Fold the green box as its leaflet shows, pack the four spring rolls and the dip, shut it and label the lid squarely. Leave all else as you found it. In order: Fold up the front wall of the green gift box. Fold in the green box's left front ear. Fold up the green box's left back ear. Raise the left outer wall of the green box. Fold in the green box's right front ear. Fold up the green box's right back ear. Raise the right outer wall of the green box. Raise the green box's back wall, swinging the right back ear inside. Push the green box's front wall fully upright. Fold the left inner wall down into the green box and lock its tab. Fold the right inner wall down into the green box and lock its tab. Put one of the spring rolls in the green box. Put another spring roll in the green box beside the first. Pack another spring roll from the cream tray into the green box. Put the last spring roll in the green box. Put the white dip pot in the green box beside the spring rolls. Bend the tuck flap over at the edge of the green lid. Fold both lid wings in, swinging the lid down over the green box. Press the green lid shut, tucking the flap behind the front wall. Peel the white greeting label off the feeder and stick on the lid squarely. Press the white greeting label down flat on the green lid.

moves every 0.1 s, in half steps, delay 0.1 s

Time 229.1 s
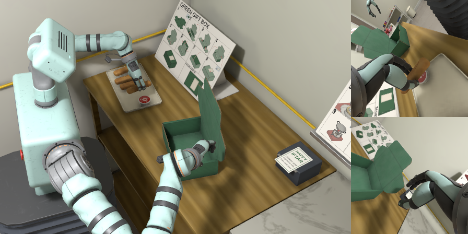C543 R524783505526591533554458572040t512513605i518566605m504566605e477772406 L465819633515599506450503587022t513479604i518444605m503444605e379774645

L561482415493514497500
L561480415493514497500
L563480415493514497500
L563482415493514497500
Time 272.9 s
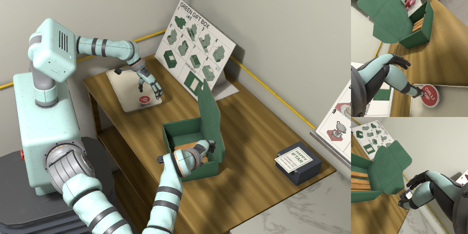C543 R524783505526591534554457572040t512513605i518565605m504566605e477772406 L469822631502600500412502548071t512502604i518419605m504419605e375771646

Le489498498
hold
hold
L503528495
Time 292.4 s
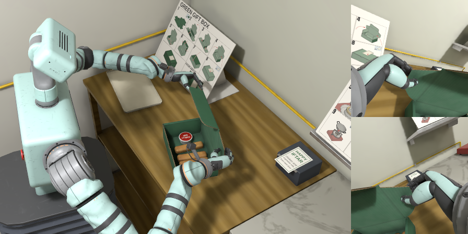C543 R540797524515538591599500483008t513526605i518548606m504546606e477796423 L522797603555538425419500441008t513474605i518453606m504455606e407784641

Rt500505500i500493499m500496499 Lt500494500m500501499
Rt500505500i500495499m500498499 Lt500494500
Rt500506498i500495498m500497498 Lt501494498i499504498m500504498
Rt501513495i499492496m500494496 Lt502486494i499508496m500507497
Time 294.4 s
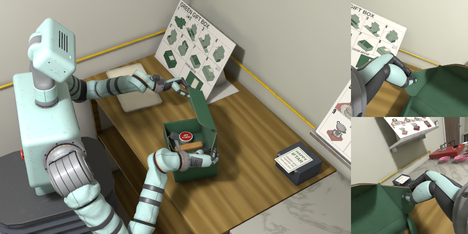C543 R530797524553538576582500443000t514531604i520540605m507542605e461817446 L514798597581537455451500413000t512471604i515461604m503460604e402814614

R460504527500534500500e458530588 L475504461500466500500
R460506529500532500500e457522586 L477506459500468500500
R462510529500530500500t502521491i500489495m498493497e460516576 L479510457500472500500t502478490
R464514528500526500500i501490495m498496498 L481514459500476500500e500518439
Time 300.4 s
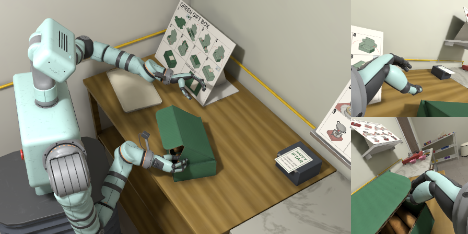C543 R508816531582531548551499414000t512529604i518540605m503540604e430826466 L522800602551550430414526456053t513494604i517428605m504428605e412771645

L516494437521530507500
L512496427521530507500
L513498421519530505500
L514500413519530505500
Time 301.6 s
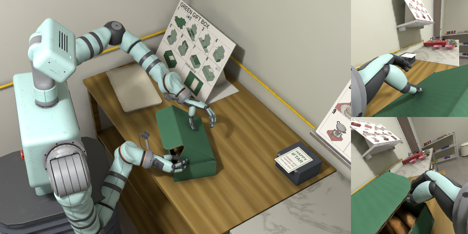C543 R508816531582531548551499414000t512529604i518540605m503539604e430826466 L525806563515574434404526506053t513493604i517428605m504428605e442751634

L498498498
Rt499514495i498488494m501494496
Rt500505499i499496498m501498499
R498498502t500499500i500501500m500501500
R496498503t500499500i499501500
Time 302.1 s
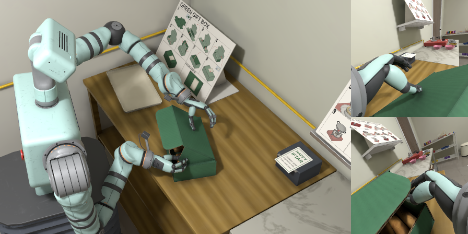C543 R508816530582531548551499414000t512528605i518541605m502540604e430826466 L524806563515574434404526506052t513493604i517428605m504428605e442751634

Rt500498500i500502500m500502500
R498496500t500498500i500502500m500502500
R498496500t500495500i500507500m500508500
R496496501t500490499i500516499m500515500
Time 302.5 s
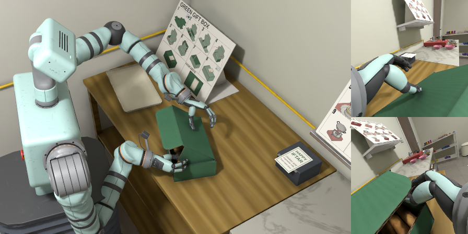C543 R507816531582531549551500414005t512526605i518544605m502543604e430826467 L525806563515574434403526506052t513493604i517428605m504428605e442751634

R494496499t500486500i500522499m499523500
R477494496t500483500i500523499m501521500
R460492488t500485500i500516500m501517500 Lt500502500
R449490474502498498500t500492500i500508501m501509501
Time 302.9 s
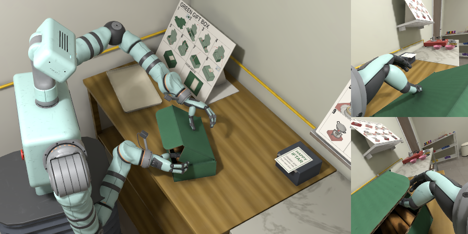C543 R504815531582531549551500414043t512511605i518567604m502566605e427826466 L525806563515574434403525506052t513493604i517428605m504428605e442751634

R452490455503498493500t500498500e452498455
R489490433506500487500e464496441
R526486425503498481500e487494433 Lt499502501
R532464448489492484500e514496449
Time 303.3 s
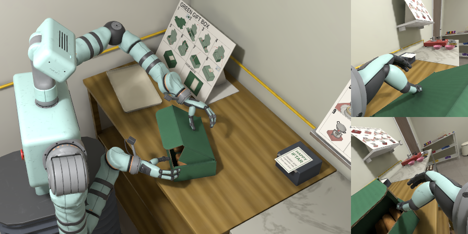C543 R499813520583524551552499415053t512506605i518572605m503572606e420825453 L524806563515574434404526506052t513493604i517428605m504428605e442751634

R519442481476488488500 Lt499503500
R511434502468486489500
R508432509466486491500
R506432509466486491500e556500497
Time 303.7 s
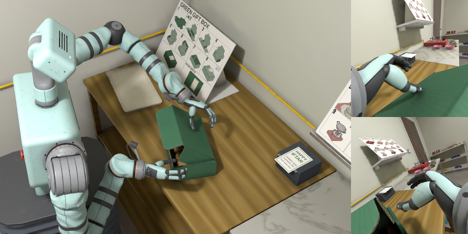C543 R503802516580527554559478423053t512507605i518572605m503572606e428825449 L525806563515574434403525506052t513493605i517428605m504428605e442751634

R506434509468486491500e562496498
R503444516468486491500e558496505
R498454523466484491500 Lt499504500
R491468534466484491500
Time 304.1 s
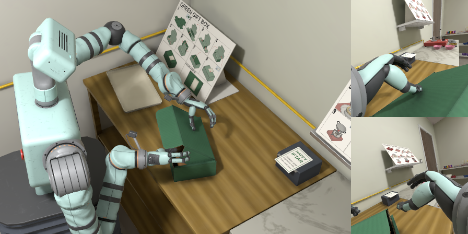C543 R504789519576536554565457438053t512507605i518572605m503572606e440824450 L525806563515574434403525506052t513493605i517428605m504428605e442751634

R486480541468486491500
R483488545468486491500
R482492550466484491500e542492521 Lt499504499
R482494552466484491500e544490523
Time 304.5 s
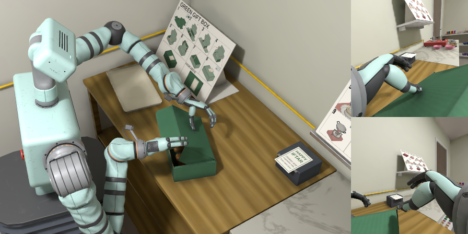C543 R501786529573545552567439459053t512507605i518572605m503572606e448823455 L525806563515574434403525506052t513493605i517428605m504428605e442751634

R482494550468484491500e539490528
R480494550468484491500e535490531
R480496550466484491500e533488531
R481498548466486493500e531486531 Lt498504500
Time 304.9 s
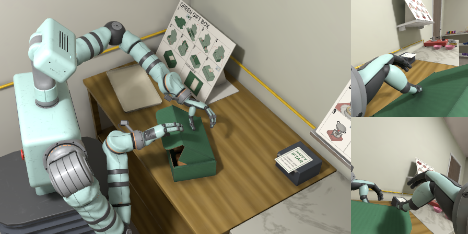C543 R498786540570553548566427484053t512507605i518572605m503572606e456821462 L525806563515574434403525506053t513493604i517428605m504428605e442751634

R481502546466486493500e529486530
R481504546468484491500e527488528
R481506546468484493500e525488528
R483506543466484493500
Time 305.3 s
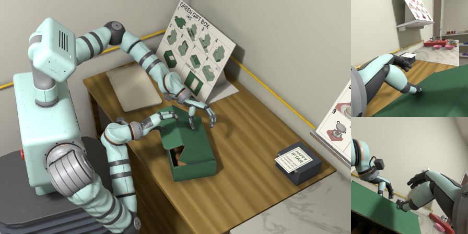C543 R494787551569560541562422510053t512507605i518572605m503572606e462818469 L525806563515574434403526506052t513493604i517428605m504428605e442751634

R484506541468486493500 Lt498505500
R490504524481492495500
R495498507494496499500
hold
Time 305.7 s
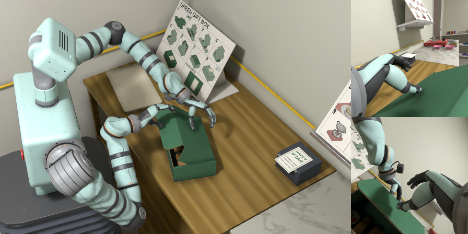C543 R492789558569564534557423529053t512507605i518572605m503572606e464816473 L525806563515574434403525506053t513493604i517428605m504428605e442751634

hold
R500514498
R502530502502502500500 L496498499500502500500
R504536501500504500500
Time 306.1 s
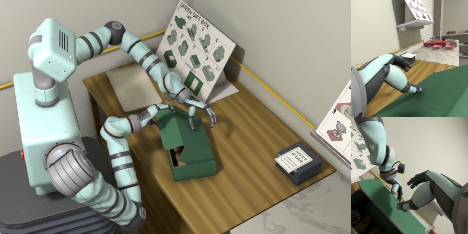C543 R492791558568564535557423529053t512507605i518572605m503572606e464817472 L525806563515574434403525506052t513493605i517428605m504428605e442751634

R504534501e504500487 L496498499
R508532501e510498486
R514532502t501499500e510498486 L496496499500502500500
R521528503e512496488 L496496499
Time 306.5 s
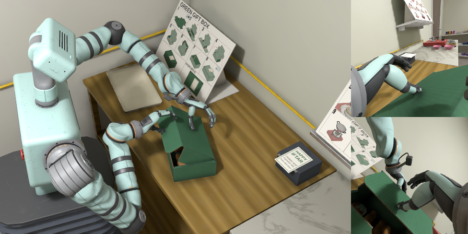C543 R494799559569564534558424529052t512507605i518572605m503572606e465817469 L524806563515574434404525507053t512494605i517428605m504428605e442751634

R527522504e514492490 Lt500504500
R531518505e517490493
R531512505e517490495 L496498499500502500500t500503500
R520506501t501499500e512494498
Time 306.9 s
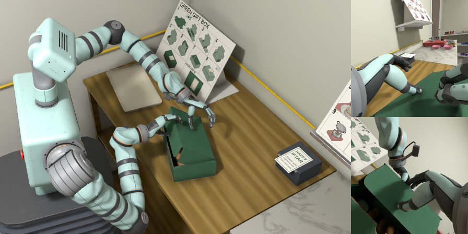C543 R500804560569565533558424529053t513506605i518572605m503572606e468815467 L524806563514574434404525508054t512495605i517428605m504428605e442750634

Re506496499 Lt501502500
hold
Lt501502499
R500498500
R500506500499498504500t499501500 L491500497501498496500
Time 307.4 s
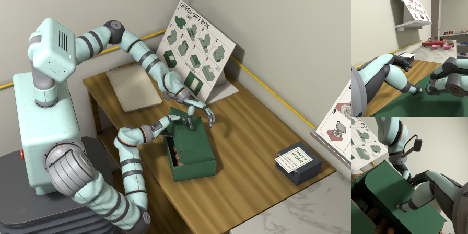C543 R501805560568565533558424529054t514506605i518572605m503572606e468815467 L523806563513574434404525508054t512495604i517428605m504428605e442750634

R500514500497498509500 L486504498501496494500t500501500
R496516499497498505500 L484506499501498494500
R491518497 L485508496501500494500
R487520496500500500500t499501500 L485510494501500492500
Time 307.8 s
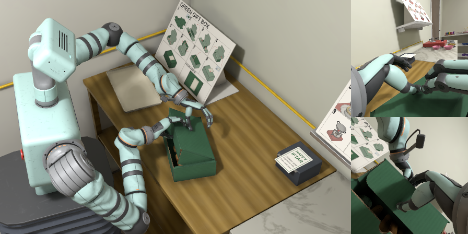C543 R501808560565568533561427531054t513506604i518572605m503572606e467816466 L521807563517573434405529507051t513491604i517428605m504428605e438756636

R485518496 L485510494503500491500t500505500
R485510496t498502500 L485510494501500494500t500506500
R483504495 L487508496501500496500t500508500
R468496491t499504500e489506498 L489508496501500496500t500510500e494516501
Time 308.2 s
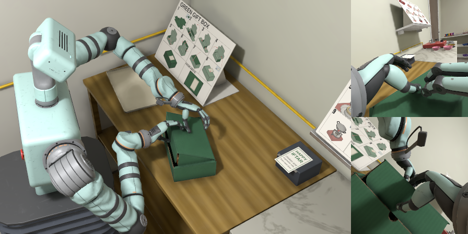C543 R498812560565568533561427531055t513504604i518572605m503572606e464817465 L519809563521573435406534507048t513488604i517428605m504428605e435761637

R451484486t499504500e482510499 L491510493501500496500t499512500
R449470474t500501500e476512492 L489516494501500494500t499512500
R458462464e479510485 L487522494501500492500t499513500
R475472474 L489520496501500492500t499514500
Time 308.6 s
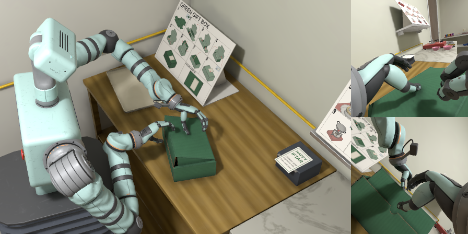C543 R489808556565568533561427531052t512508604i518572605m503572606e460819464 L517812563524573436408538508049t513489604i517428605m504428605e432766638

Rt501499500 L493518497501498494500t499513499
L496516499501498494500
L496516499501500494500
L495514497501500496500t497507499
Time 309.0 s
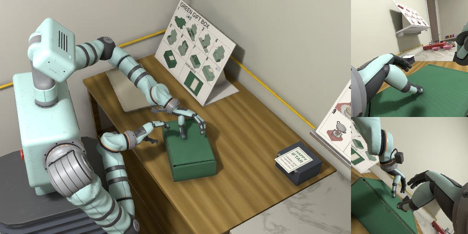C543 R487806553565568533561427531053t513507604i518572605m503572606e459820463 L516816562528572436409542508056t515497605i517428605m504428605e429773637

R498496498 L495512497501500496500t496506499
L497512496t495505499
hold
Lt493507499
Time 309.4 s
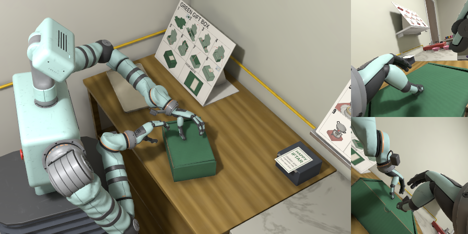C543 R486806554565568533561427531053t513507604i518572605m503572606e459820463 L515817563529572437410543508053t517494604i517428605m504428605e429774637

Lt492507499
L501508494t491506499
Lt490506499
Lt490505499
R502498498 Lt489504499
hold
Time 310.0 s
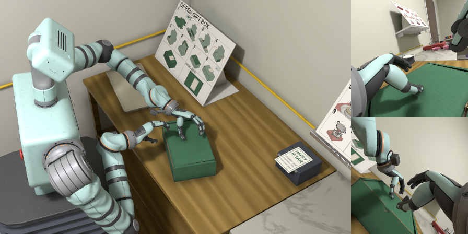C543 R487806554565568533561427531053t513507604i518572605m503572606e459820463 L515817563528572437410543508053t516494603i517428605m504428605e429774637

Lt488503499
Lt488502499
hold
R524496488502500498500t500506500i500495500m500494500 L502494498503500495500t487501499
R564496471503498495500t500511500i500489500m500489500 L500468502507502491500t487500499
R589498461505498493500t500512500i500488500m500488500e561466437 L500454510512506486500
R594498458505498491500t500504500i500498500m500498500e562456433 L493458519519510479500t503500501
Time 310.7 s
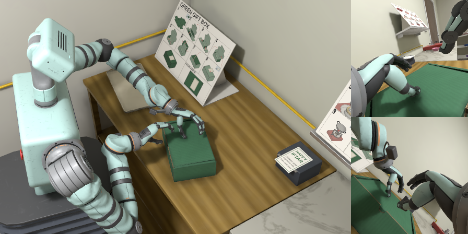C543 R496806550566566535559425530039t513513605i518566606m503565606e467816455 L516813563530573439412546511053t504494603i517428605m504428605e428770639

R594496456505498491500t501516497i499490498m501495498e556452434 L488470524524514474500t508500502
R594494456505498491500t500502500i500497500m500497500 L486480527524514474500t509500502
R594496458505498491500t500507499i500493499m500495499 L488484528524514474500
R595498460505498491500t501517495i500487497m500491498e537452451 L490488528526514475500
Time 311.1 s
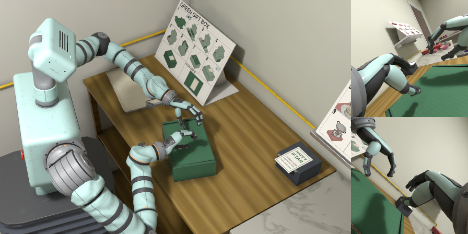C543 R517805541570560538553420529023t513523604i518558605m503559605e478805442 L514808569539576448423558528053t511494604i517428605m504428605e423768642

R597498460505498491500t499497500i500501500m501500500e534450458 L490488528526514475500
R596498458505498491500t499494501m500502501e527454465 L490488528524514474500
R596496458505498491500t499488503e522460474 L491490520519510481500
R594496458505498491500e521466482 L495494509509504490500
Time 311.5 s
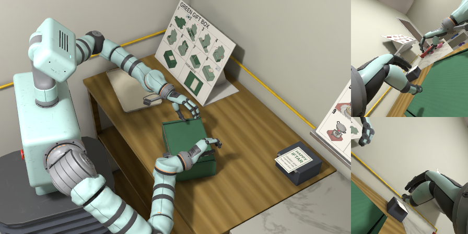C543 R539805532573554542547416527021t513524604i518557605m504558605e484795434 L512806576549577458439564547053t513494605i517428605m504428605e418769644

R594496458505498493500e518472489
R597498460505498493500e518478497
R595498460505498491500e517482507
R595498462505498491500e519484517
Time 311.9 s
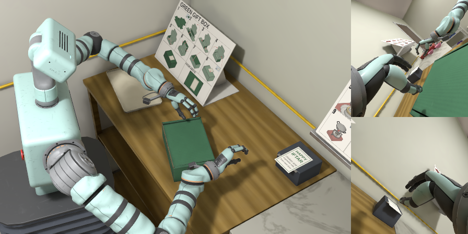C543 R561805524575548545542412525026t512520605i518558605m503559605e488790433 L512806577550577459441564548053t513494605i517428605m504428605e418769644

R594502481505498493500e525488541
R593510509e534492573
R570510521
R529504516
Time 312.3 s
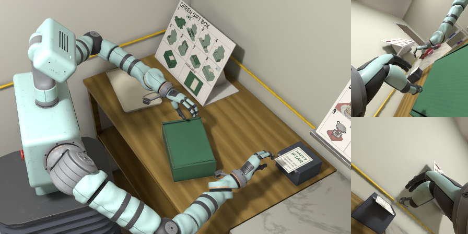C543 R582807522576544547538410523026t512519605i518558605m503559605e494787444 L512806577550577460441564548053t513494605i517428605m504428605e417769644

R503498506500502498500
hold
hold
hold
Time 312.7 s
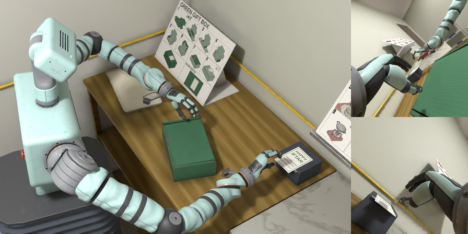C543 R584807523577544547537410523026t512519605i518558605m503559605e494788445 L512806577550576459441564548053t513494605i517428605m504428605e417769644

hold
R496496503 L498498500
hold
hold
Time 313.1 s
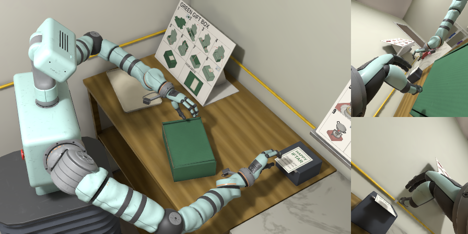C543 R584808524577544547537410523026t512519605i518558605m503559605e494788446 L512806577550577459441564548053t513494605i517428605m504428605e417769644

hold
R498500498e497512505 L498494498
R498510498e489536508 Le507498503
R498522500e485554509 Le507500507
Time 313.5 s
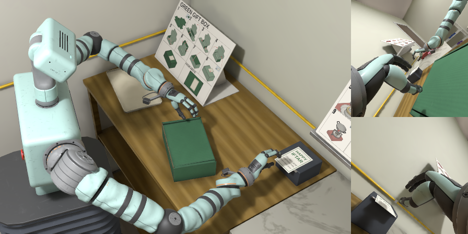C543 R584808523577544547537410523026t512519605i518558605m503559605e493791446 L512805577550577459441564548053t513494605i517428605m504428605e418769644

R498528500e487562508 Le510502511
R498528500500500500500e491562506 Le510502511
R498524498e493558505 Le510502511
R498518498e493550505 L498496498e510502509
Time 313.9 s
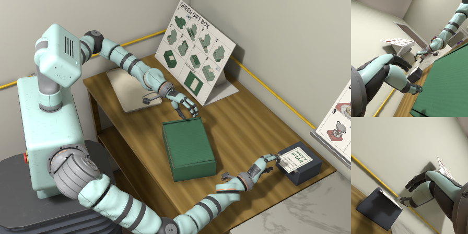C543 R584815524577545546538410523026t512519605i518558605m503559605e490805447 L512806577550577460440564548053t513494605i517428605m504428605e419769647

R496510499e493538507 Le507502505
R496500499e493522507 L498496498
Re497508507
hold
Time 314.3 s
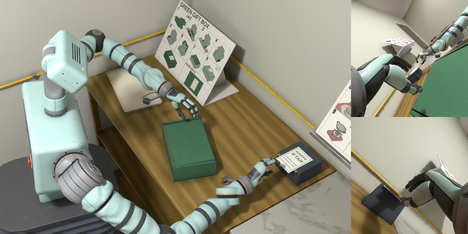C543 R584818523577544547538410523026t512519605i518558605m503559605e488811447 L512805577550577459441564548053t513494605i517428605m504428605e420769648

hold
hold
R511508508
R525518516
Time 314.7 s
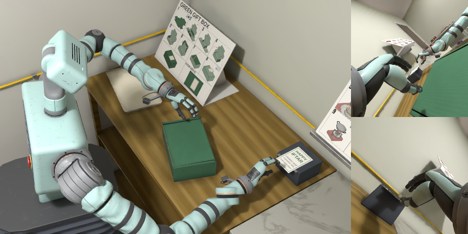C543 R585819524577544547538410523026t512519605i518558605m503559605e489810449 L512805577550577459441564548053t513494605i517428605m504428605e420769648

R529518518
R527516516
R523508515
R518500511500500500500
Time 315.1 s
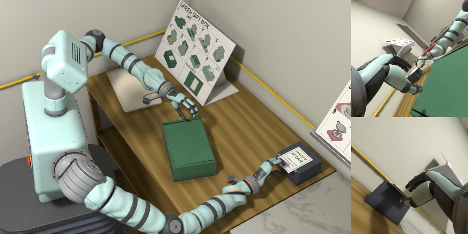C543 R592823528577544547537410523026t512519605i518558605m503559605e495805457 L512806577550577459441564548053t513494605i517428605m504428605e420769648

R516496512
R516496510
R509496505
hold
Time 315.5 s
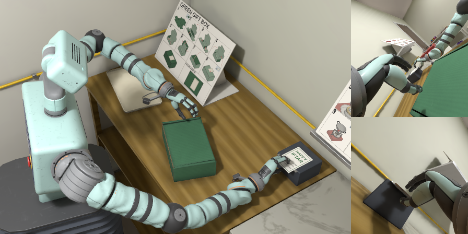C543 R595823530577544547537410523026t512519605i518558605m503559605e497802462 L512806577550577459441564548053t513494605i517428605m504428605e420769648

hold
hold
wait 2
R495494497
hold
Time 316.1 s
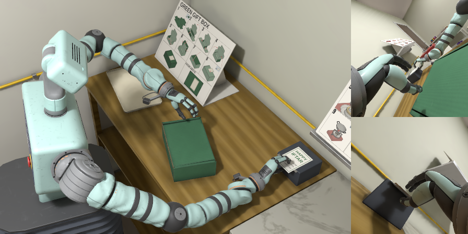C543 R595823530577544547538410523026t512519605i518558605m503559605e497802462 L512806577550577459441564548053t513494605i517428605m504428605e420769648

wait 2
Rt500506500i500496501m500495500
hold
Rt500506500i500495500m500495500
Rt500505500i500493500m500495500
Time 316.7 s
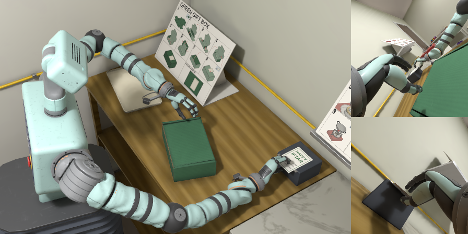C543 R595823530577544547538410523018t512524605i518555606m503555605e497802462 L512806577550577459441564548053t513494605i517428605m504428605e420769648

Rt500505500i500493500m500495500
Rt500505500i500494500m500494500
Rt500505500i500493500m500494500
Rt500505500i500493500m500494500
